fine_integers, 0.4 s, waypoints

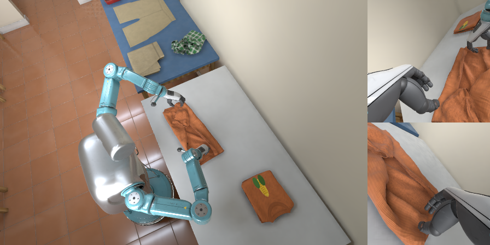R 512 -128 834, -7 -2 -100, 96 27 -7, 31, tips 15 23 124, 21 69 125, 4 70 125. L 523 175 993, 5 -2 -100, -90 42 -5, 34, tips 15 -22 124, 21 -71 126, 4 -72 126. Base. Camera 347 -535 2118, 12 46 -88, 87 -47 -12
51160,-12794,83387,-18651,-24699,881,3145,1508,2324,12400,2102,6949,12497,397,6990,12500,52342,17464,99294,-16718,26265,-713,3435,1491,-2214,12414,2100,-7148,12556,417,-7150,12552,0,0,0

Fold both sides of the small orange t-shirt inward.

51160,-12751,81894,-18660,-24697,854,3187,1512,2314,12398,2103,6956,12495,395,6958,12502,52340,17462,99296,-16718,26263,-710,3469,1513,-2251,12419,2093,-7070,12551,421,-7073,12545,2,-2,-3
